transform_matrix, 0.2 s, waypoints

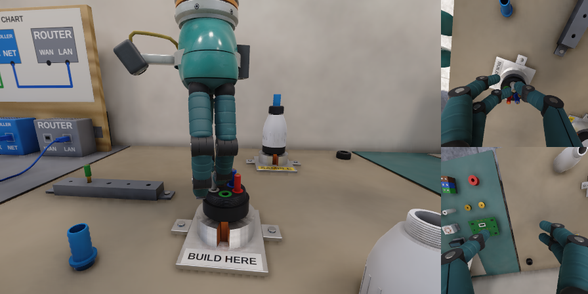R 449 -309 1060, 0 -1 -100, 13 99 -1, 83, tips 0 -51 145, 12 49 147, -12 50 147. L 401 43 933, -1 1 -100, 96 28 -1, 11, tips 0 8 144, 12 -31 146, -12 -9 145. Base. Head 6 14. Camera 196 9 1014, 96 9 -25, 10 -100 0
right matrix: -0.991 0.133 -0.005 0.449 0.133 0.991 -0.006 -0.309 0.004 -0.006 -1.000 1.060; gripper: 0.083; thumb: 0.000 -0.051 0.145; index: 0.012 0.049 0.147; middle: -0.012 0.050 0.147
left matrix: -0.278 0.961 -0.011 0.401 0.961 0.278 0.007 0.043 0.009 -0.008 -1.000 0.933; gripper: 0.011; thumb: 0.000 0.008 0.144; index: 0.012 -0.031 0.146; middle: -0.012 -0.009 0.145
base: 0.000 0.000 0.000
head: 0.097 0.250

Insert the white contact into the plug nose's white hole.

right matrix: -0.991 0.133 -0.005 0.449 0.133 0.991 -0.006 -0.309 0.004 -0.006 -1.000 1.059; index: 0.012 0.050 0.147
left matrix: -0.278 0.961 -0.002 0.401 0.961 0.278 0.008 0.043 0.008 0.000 -1.000 0.931; gripper: 0.000; thumb: 0.000 0.004 0.142; middle: -0.012 -0.005 0.143
